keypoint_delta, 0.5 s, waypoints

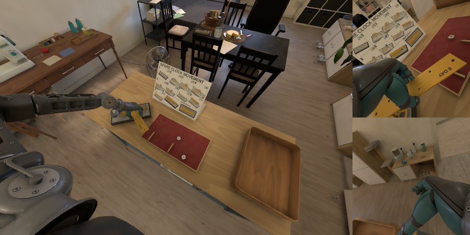R 503 493 -317, 26 57 78, 83 29 -49, 96, tips 15 -12 123, 21 106 124, 4 106 125, -13 107 122. L -270 666 413, -5 100 -7, -83 -8 -55, 42, tips 17 -22 124, 24 -80 126, 6 -79 126, -10 -43 56. Base. Head 36 59. Camera 786, 0 85 52, 100 0 0

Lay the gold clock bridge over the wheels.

R500500500 L470498530535504498484499509t502471491i499515498m500515496r500500500 E500500
